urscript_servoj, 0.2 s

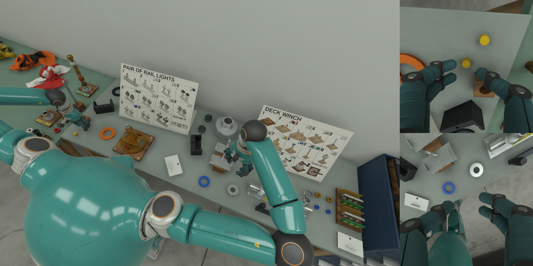R joints 96 112 -64 125 -64 97 -27, 311 -383 261, 1 0 -100, -43 -90 0, 38, tips 0 -28 146, 12 27 147, -12 26 146. L joints 70 112 -81 131 -93 56 128, 316 417 50, 10 0 -100, 0 100 0, 29, tips 0 24 145, 12 -23 146, -12 -23 147. Torso joints 468. Base. Camera -61 -318 954, 54 14 -83, 36 -93 9
servoj([1.6817, 1.9633, -1.1130, 2.1731, -1.1113, 1.6863, -0.4672]) # right
rq_move(179) # right
set_thumb([0.000, -0.028, 0.146]) # right
set_index([0.012, 0.027, 0.147]) # right
set_middle([-0.012, 0.026, 0.146]) # right
servoj([1.2169, 1.9491, -1.4073, 2.2806, -1.6230, 0.9836, 2.2374]) # left
rq_move(196) # left
set_thumb([0.000, 0.024, 0.145]) # left
set_index([0.012, -0.023, 0.146]) # left
set_middle([-0.012, -0.023, 0.147]) # left
set_torso([0.468])
set_base([0.000, 0.000, 0.0000])

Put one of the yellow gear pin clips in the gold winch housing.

servoj([1.6825, 1.9614, -1.1125, 2.1733, -1.1121, 1.6872, -0.4651]) # right
rq_move(178) # right
set_thumb([0.000, -0.029, 0.145]) # right
servoj([1.1892, 1.9284, -1.4233, 2.2741, -1.6627, 0.9529, 2.2569]) # left
rq_move(207) # left
set_thumb([0.000, 0.021, 0.145]) # left
set_index([0.012, -0.020, 0.146]) # left
set_middle([-0.012, -0.020, 0.147]) # left
